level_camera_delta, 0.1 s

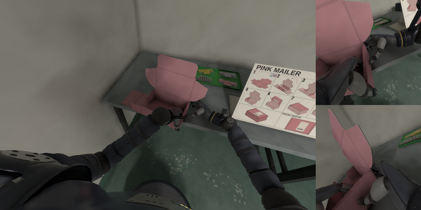R 156 532 412, -97 25 7, 4 -13 99, 83, tips 13 -5 124, 21 94 125, 4 93 125, -12 89 121, -28 90 109. L 117 559 330, 31 95 -10, -30 0 -95, 67, tips 14 -5 124, 16 -89 124, 4 -86 125, -13 -83 122, -28 -84 109. Base. Head 16 51. Camera 585, 0 78 63, 100 0 0

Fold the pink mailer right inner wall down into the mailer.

R526501499501493501485t503505501i500499500m500500500r500500500l500500500 L542502494499494500498t501498500i505503501m501499500r500500500 B500500500 E500500
